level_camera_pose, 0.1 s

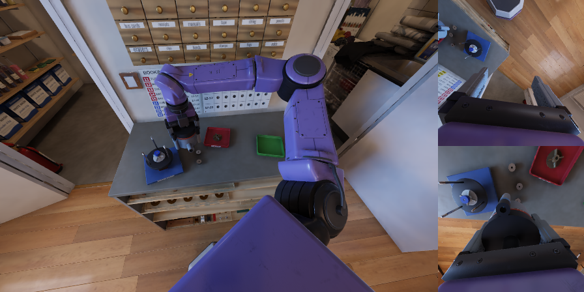R -130 412 400, 1 100 -1, 92 0 39, 85. L -445 146 189, 0 100 0, -77 0 -64, 94. Base. Head -40 50. Camera 629, 0 77 64, 100 0 0
R467603350501600499592500539085 L389536297500600500423500436094 B500500500 E500500

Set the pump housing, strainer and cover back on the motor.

R451601350500600500592500539074
